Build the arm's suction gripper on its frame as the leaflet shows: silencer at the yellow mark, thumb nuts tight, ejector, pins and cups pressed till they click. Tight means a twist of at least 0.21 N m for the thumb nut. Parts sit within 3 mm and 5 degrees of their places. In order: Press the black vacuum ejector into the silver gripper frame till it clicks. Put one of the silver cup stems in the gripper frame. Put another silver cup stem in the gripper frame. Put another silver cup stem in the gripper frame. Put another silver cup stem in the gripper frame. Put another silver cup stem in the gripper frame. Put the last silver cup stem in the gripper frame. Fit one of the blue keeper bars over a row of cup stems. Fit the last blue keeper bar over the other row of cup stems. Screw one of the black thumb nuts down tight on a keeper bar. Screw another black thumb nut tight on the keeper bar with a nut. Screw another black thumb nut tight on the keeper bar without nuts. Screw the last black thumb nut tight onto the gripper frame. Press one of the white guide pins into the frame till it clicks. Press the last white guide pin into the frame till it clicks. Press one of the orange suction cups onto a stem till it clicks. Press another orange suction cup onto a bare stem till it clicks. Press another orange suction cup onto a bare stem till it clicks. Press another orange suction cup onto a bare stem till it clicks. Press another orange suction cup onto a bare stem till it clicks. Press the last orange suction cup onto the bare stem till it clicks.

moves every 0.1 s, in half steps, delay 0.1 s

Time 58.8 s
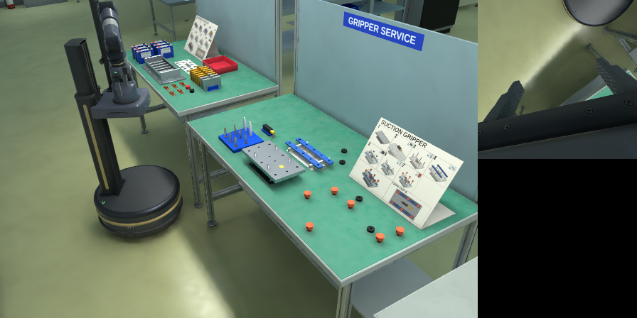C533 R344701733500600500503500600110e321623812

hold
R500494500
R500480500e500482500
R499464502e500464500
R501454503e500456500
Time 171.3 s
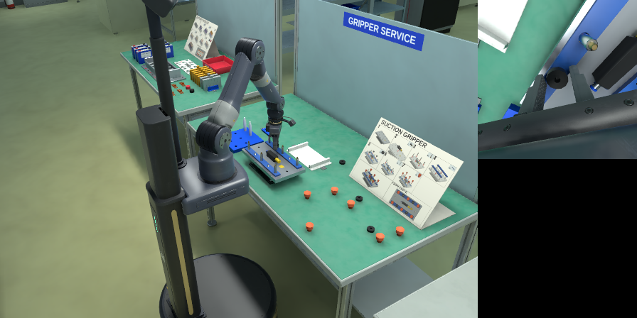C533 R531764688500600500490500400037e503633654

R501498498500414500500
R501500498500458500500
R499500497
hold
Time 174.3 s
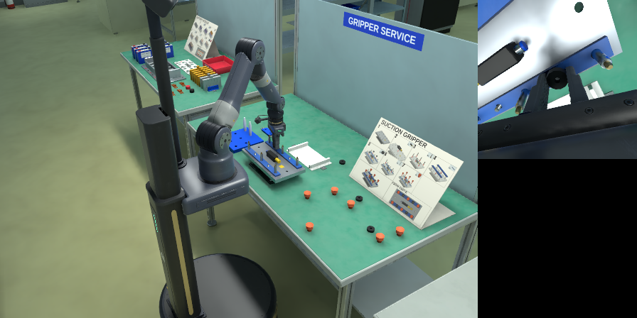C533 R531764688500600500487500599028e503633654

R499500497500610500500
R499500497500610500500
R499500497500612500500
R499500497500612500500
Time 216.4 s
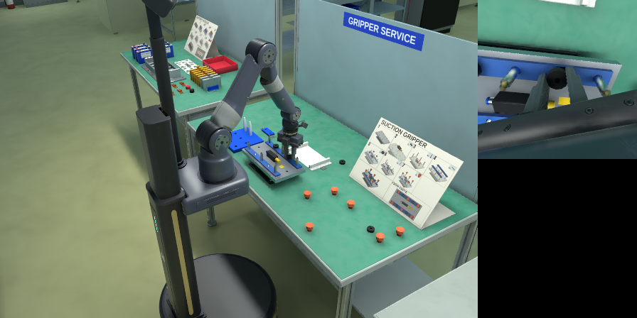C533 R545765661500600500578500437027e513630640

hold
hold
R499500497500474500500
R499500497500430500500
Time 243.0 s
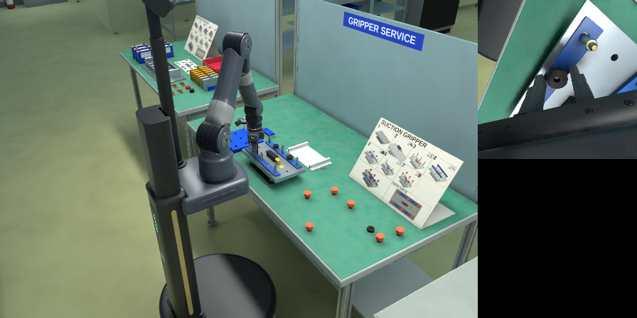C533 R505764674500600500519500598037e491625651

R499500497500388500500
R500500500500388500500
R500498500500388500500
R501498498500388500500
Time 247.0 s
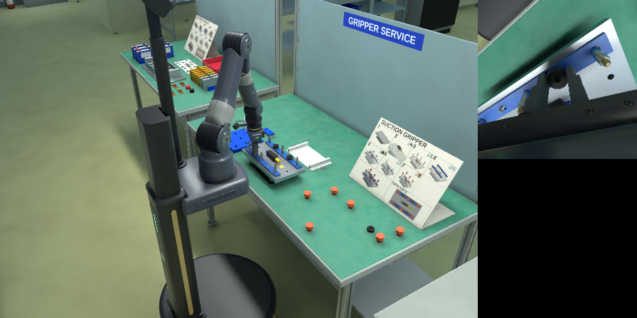C533 R505764674500600500492500600028e491625651

R501500498502614501500
R501500498502612501500
R501500498500610500500
R501500498500614500500
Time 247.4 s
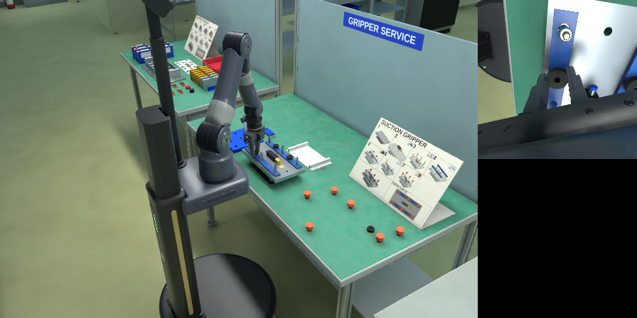C533 R505764674500600500570500571028e491625651

R501500498500610500500
R501500498500612500500
R501500498500604500500
R501500498500564500500
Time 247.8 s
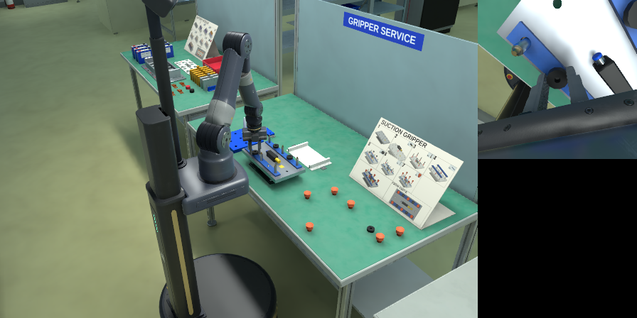C533 R505764674500600500600500495028e491625651

R501500498500522500500
hold
hold
R501500498500500500510
R501500498500500500509
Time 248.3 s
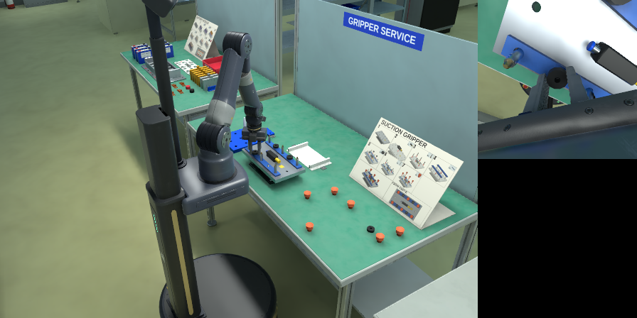C533 R505764674500600500597500477028e491625651

hold
hold
R501498498500474500500
R501498498500430500500
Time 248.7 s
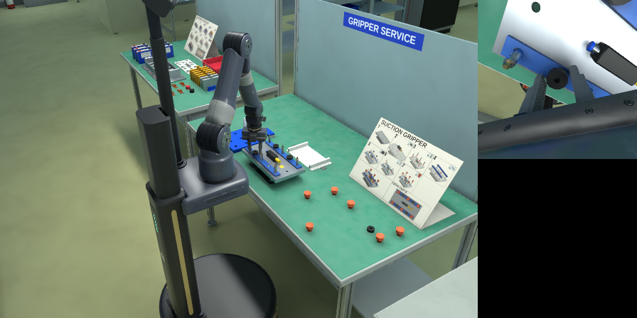C533 R505764674500600500597500477037e491625651

R500500500500400500500
R498500499502390501500
R499500497502390501500
R501498498500388500500
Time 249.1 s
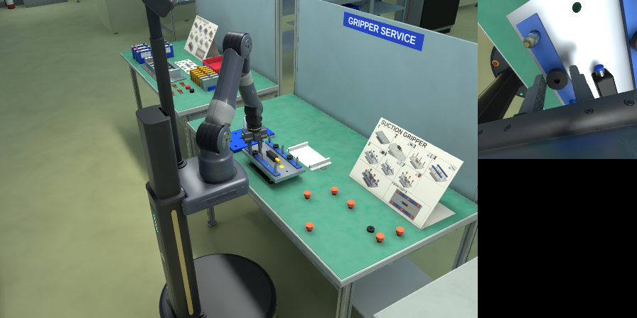C533 R505764675500600500595500532037e491625651

R501498498500388500500
R501498498500390500500
R501500498500390500500
R499500497500388500500
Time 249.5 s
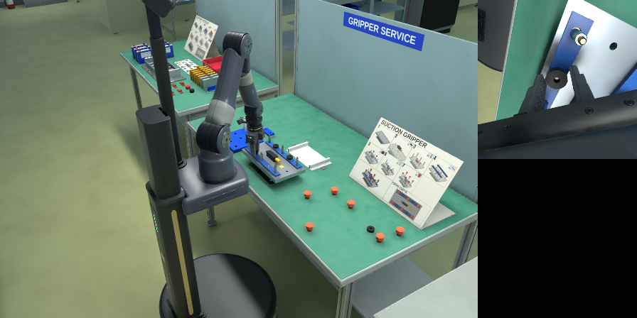C533 R505764674500600500529500596037e491625651

R499500497500388500500
R501498498500390500500
R501498498500388500500
R501500498500390500500
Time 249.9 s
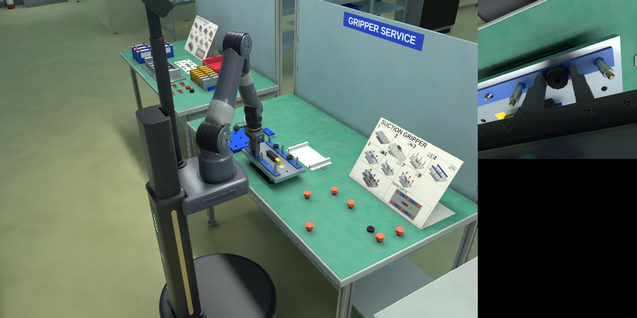C533 R505764674500600500447500585037e491625651

R501500498500390500500
R500498500500390500500
R499498497500388500500
R499500497500388500500
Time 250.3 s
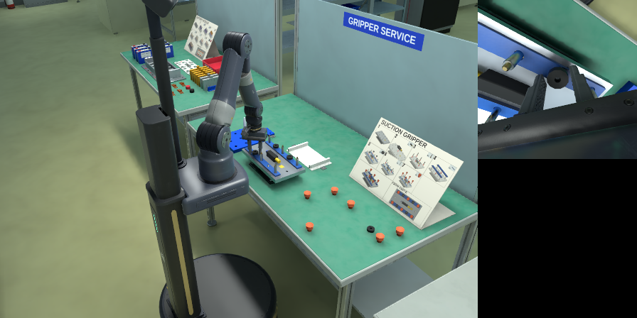C533 R505764674500600500404500528037e491625651

R501500498500388500500
R501500498500388500500
R501498498500390500500
R501498498500388500500
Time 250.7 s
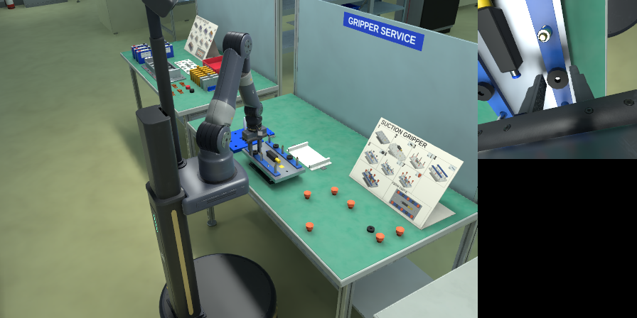C533 R505764674500600500421500438037e491625651

R501498498500390500500
R499500497500390500500
R498500499500388500500
R501500498500390500500
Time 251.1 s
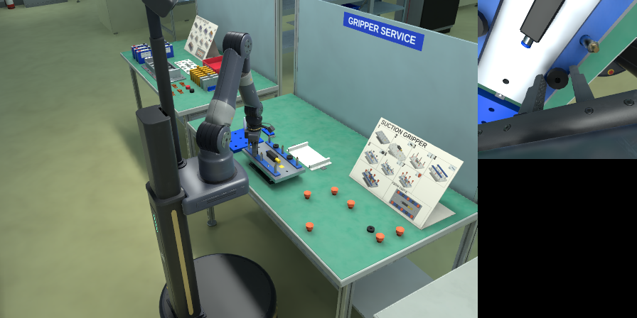C533 R505764674500600500495500400037e491625651

R501498498500414500500
R501498498502458501500
hold
hold
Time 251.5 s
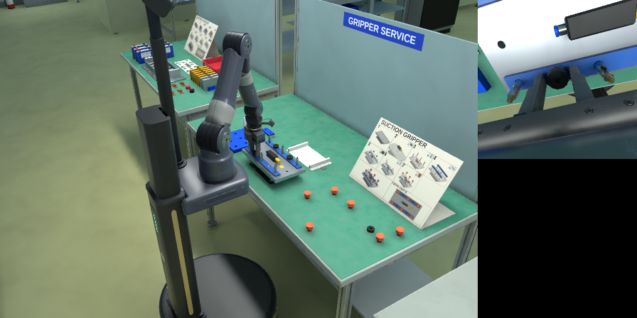C533 R505764674500600500551500414037e491625651

hold
R499500497500502500463
hold
hold
hold
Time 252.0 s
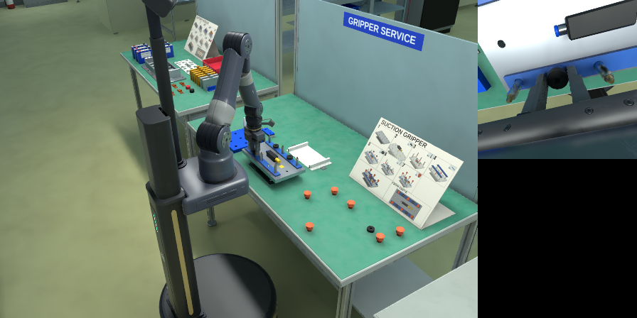C533 R505764674500600500552500415029e491625651

hold
hold
R501498498500524500500
R501498498500570500500
R501498498500602500500
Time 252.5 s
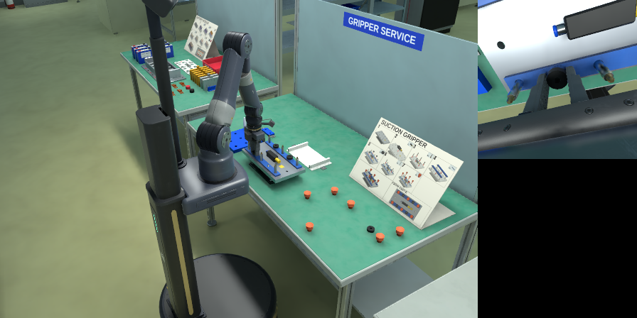C533 R505764674500600500546500411028e491625651

R501498498500608500500
R501498498500610500500
R501500498500614500500
R501498498500612500500
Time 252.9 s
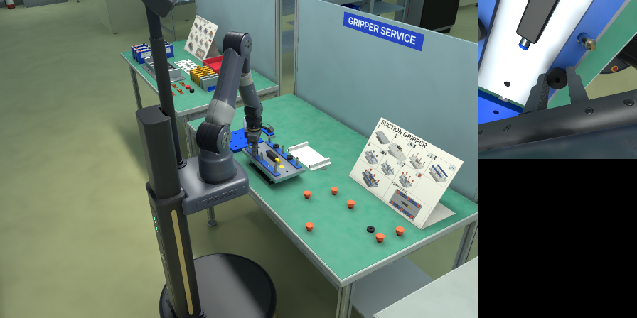C533 R505764674500600500467500405028e491625651

R501498498500612500500
R501498498500612500500
R501498498500610500500
R501498498500614500500
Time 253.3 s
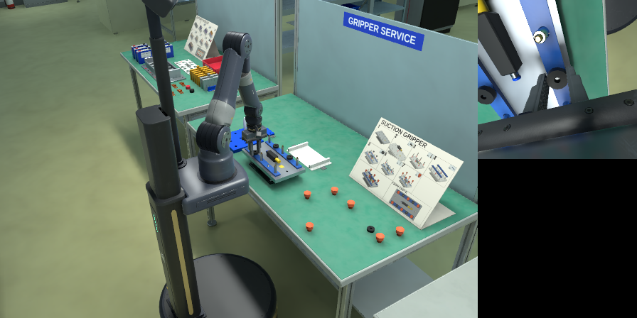C533 R505764674500600500412500452028e491625651

R501498498500612500500
R501498498500612500500
R501498498502610501500
R501498498502610501500
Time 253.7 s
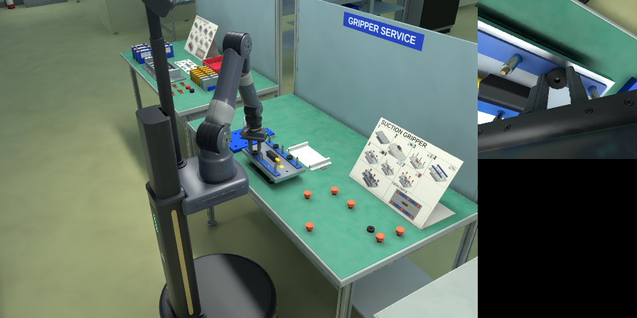C533 R505764674500600500410500544028e491625652

R501498498500614500500
R501498498500612500500
R501498498500612500500
R501498498500614500500
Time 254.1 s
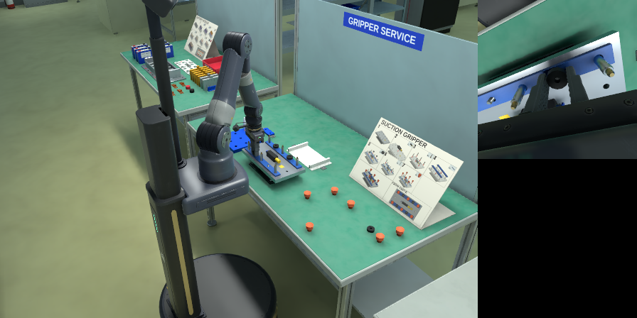C533 R505764674500600500473500596028e491625652

R501498498500612500500
R501498498500612500500
R501498498500610500500
R501498498500612500500
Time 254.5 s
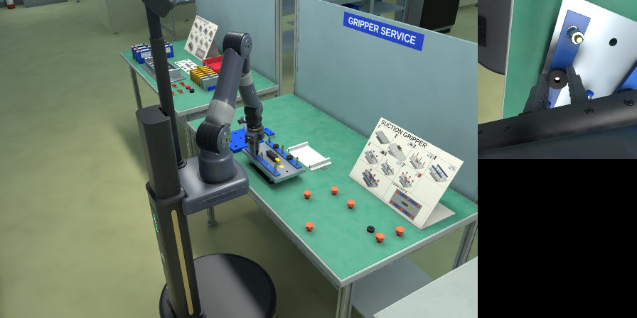C533 R505764674500600500555500584028e491625652

R501498498500610500500
R501498498500612500500
R501498498500612500500
R501498498500588500500
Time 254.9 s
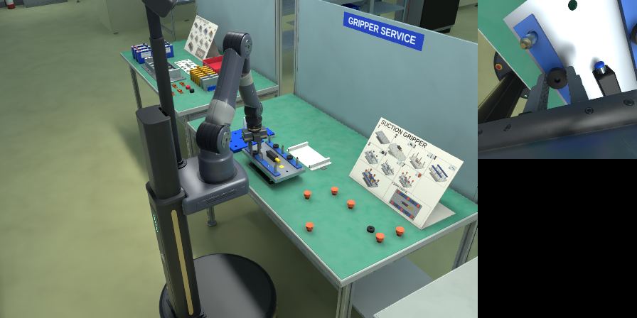C533 R505764674500600500599500515028e491625652

R501498498500540500500
hold
hold
R501498498500500500510
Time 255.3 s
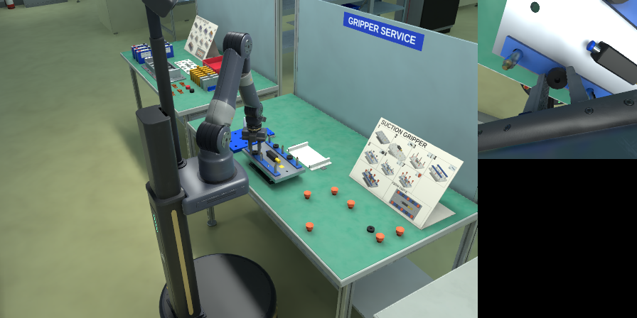C533 R505765674500600500597500475028e491625652

R501498498500500500509
hold
hold
R501500498500492500500
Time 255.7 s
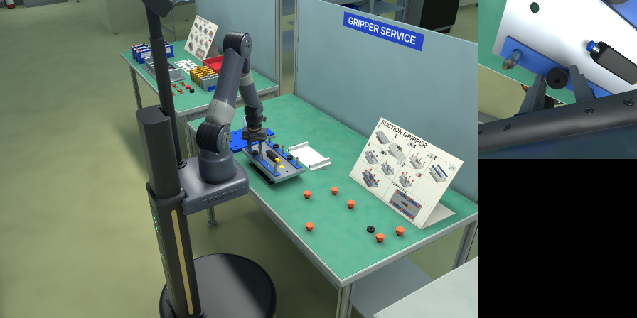C533 R505764674500600500597500475037e491625652

R501500498500454500500
R498500499500412500500
R498500499500392500500
R501498498502388501500
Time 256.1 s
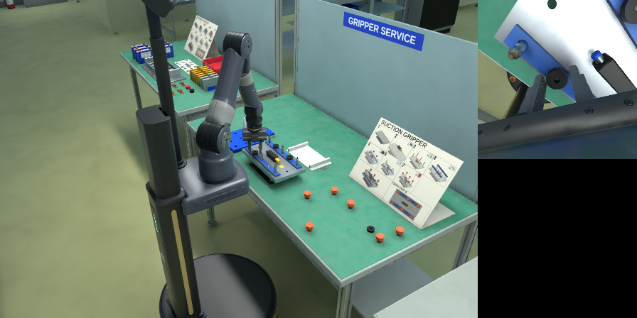C533 R505764674500600500600500499037e491625652

R501498498502388501500
R499498497500390500500
R499500497500388500500
R501500498500388500500
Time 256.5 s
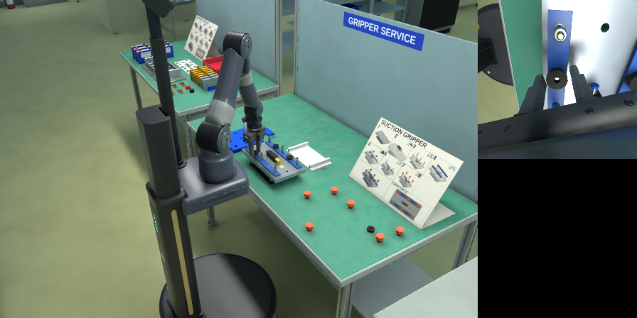C533 R505764674500600500559500581037e491625652

R501500498500390500500
R501498498500388500500
R501498498500390500500
R501498498500388500500
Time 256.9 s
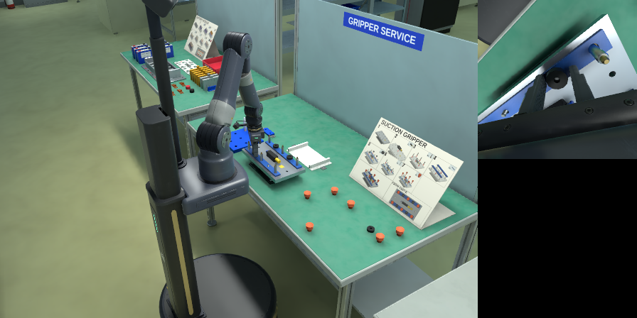C533 R505764674500600500479500598037e491625652

R501500498500388500500
R499500497500388500500
R499500497500388500500
R501498498500388500500
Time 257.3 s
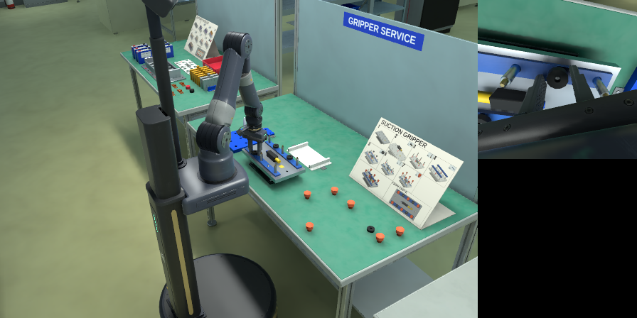C533 R505765674500600500413500549037e491625652

R501498498500388500500
R501498498500388500500
R501500498500390500500
R500500500500388500500
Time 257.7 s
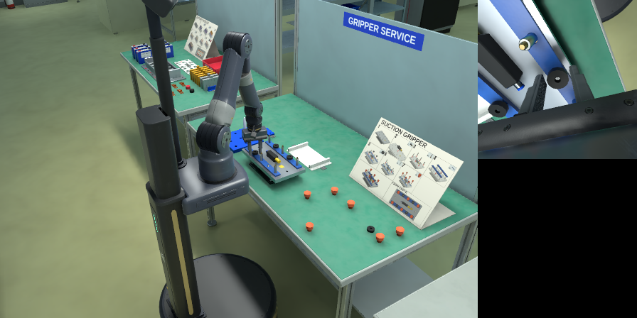C533 R505764674500600500405500468037e491625652

R498500499500390500500
R499498497500388500500
R501498498500388500500
R501498498502388501500
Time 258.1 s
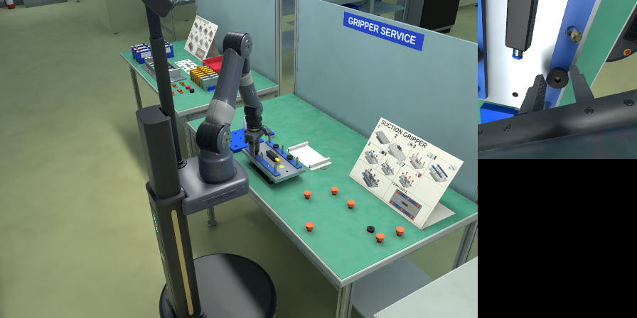C533 R505764675500600500462500408037e491625652

R501500498502390501500
R501500498500398500500
R501500498500438500500
R499498497500478500500
